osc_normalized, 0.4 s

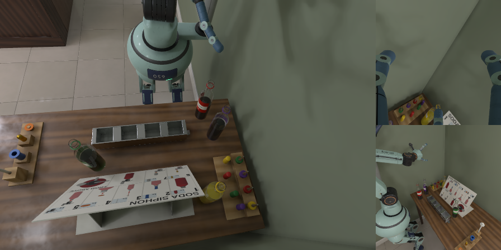R 368 139 592, 76 64 -12, 64 -76 -4, 142, tips 0 -82 147, 71 41 147, -71 41 147. Base. Camera 709 -30 811, -43 14 -89, 12 99 10

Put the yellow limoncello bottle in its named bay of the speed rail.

[0.028, 0.007, -0.037, -0.038, 0.023, 0.001, -0.95, 0.000, 0.031, 0.000, -0.025, -0.012, 0.000, 0.025, -0.012, 0.000, 0.000, 0.000, 0.000]
